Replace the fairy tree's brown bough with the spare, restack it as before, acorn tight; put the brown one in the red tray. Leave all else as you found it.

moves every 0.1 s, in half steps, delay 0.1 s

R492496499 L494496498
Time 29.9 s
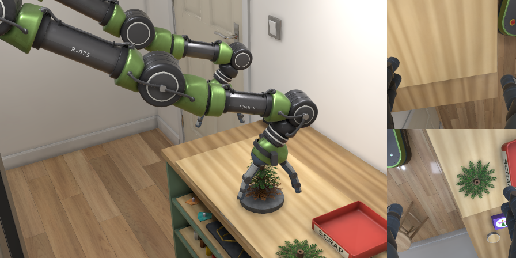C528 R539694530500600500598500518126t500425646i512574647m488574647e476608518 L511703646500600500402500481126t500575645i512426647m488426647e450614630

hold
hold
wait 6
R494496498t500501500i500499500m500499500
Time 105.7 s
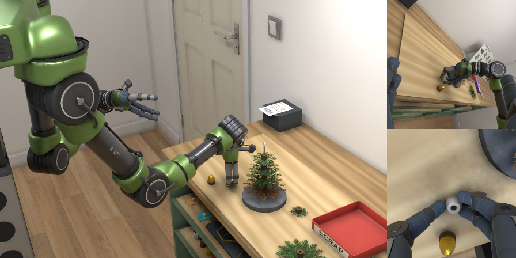C528 R518743616500600500510500400017t500483646i512517647m488518647e457692538 L455695661596522485508423437126t500575645i512426647m488426647e376703597

Rm500506500
Ri500505500
hold
R499484497t500501500i500499500m500499500
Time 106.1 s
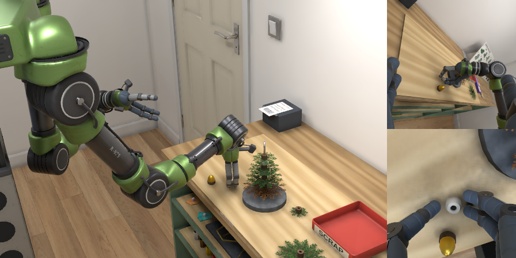C528 R518743616500600500510500400029t500477646i512523647m488523647e457692538 L455695661596522485508423437126t500575645i512426647m488426647e376703597

R498458499t500501500
R498424499i500499499
R498394499
R499378497
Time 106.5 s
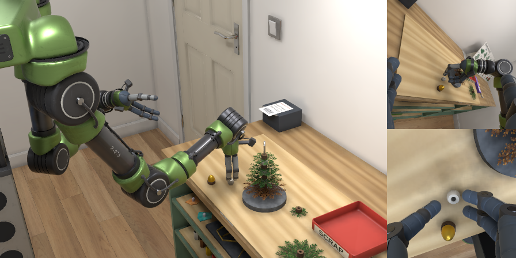C528 R518732616500600500510500400027t500478646i512522647m488522647e458691539 L455695661596522485508423437126t500575645i512426647m488426647e376703597

R499370496
R507370492500502500500
R517372483500506500500
R532378471500514500500
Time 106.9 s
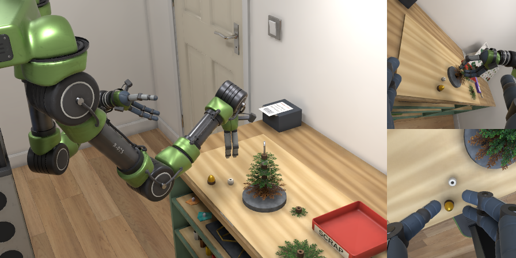C528 R519709615501600501508501400027t500478646i512522646m488522647e463688543 L455695661596522485508423437126t500575645i512426647m488426647e376703597

R546388455499524502500
R561402443499532502500
R571420432500538500500
R577442428498540499500
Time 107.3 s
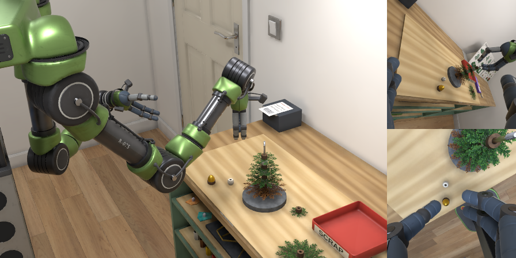C528 R531690605500600501487501401027t500478646i512522646m488522647e471683543 L455695661596522485508423437126t500575645i512426647m488426647e376703597

R578464426498540499500
R567480437500534500500
R552492451500526500500
R533496467500516500500
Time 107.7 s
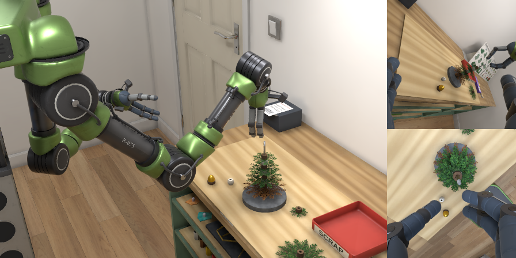C528 R542686594500600500468500405027t500478646i512522646m488522647e477681540 L455694661596522485508423437126t500575645i512426647m488426647e376703597

hold
hold
hold
hold
R498522499498502499500
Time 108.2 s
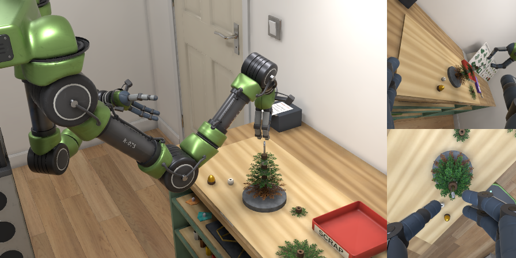C528 R543686593500600500466500406027t500478646i512522646m488522647e477680539 L455694661596522485508423437126t500575645i512426647m488426647e376703597

R498546499
R496572499
R497580497t500504500i500497500m500496500
R499574497t500505500i500496500m500495500
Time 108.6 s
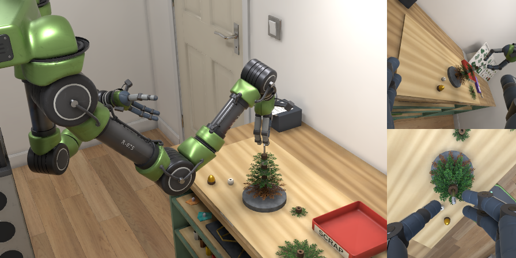C528 R543695593500600499465499406027t500478646i512522646m488522647e474684537 L455695661596522485508423437126t500575645i512426647m488426647e376703597

R499556497t500505500i500496500m500495500
R499534497t500505500i500496500m500495500
Rt500505500i500496500m500495500
Rt500505500i500496500m500495500
